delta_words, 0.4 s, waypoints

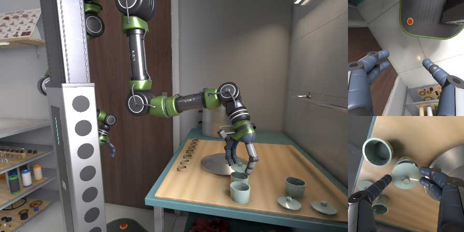R 215 276 601, -1 100 1, -37 -2 93, 52, tips 0 -36 145, 12 33 146, -12 34 147. L -426 451 1120, 10 99 11, -71 15 -69, 64, tips 0 41 145, 12 -40 146, -12 -40 146. Base. Camera 1163, 0 18 98, 100 1 0

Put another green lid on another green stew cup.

R down 25 tipaway 0 close 15t500507499i500495499m500495499 L right 0 tipaway 0 open 1t500500500i500500500m500500500 B500500500
